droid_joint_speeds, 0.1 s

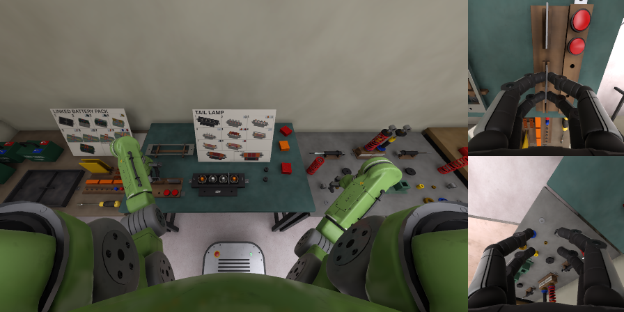R joints 45 -16 42 90 128 137 44, 356 -474 126, 11 -11 -99, 78 63 1, 37, tips 18 -27 147, 18 27 147, -18 27 147, -18 -27 147. L joints 29 -10 59 49 42 -122 13, 456 406 76, 0 1 -100, -100 1 0, 0, tips 19 8 146, 18 -6 146, -18 -7 146, -18 7 146. Torso joints 832. Base. Head 0 57. Camera 103 0 815, 54 0 -84, 0 -100 0

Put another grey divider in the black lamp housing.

[0.00, 0.01, 0.00, -0.01, 0.00, 0.00, 0.00, 0.71, 0.000, 0.000, 0.000, 0.000, 0.000, 0.000, 0.000, 0.000, 0.000, 0.000, 0.000, 0.000, -0.47, -0.51, 0.44, 0.35, 0.21, -0.39, -0.30, 1.00, 0.000, 0.000, 0.000, 0.000, 0.000, 0.000, 0.000, 0.000, 0.000, 0.000, 0.000, 0.000, 0.000, 0.000, 0.000, 0.00, 0.00, 0.00]
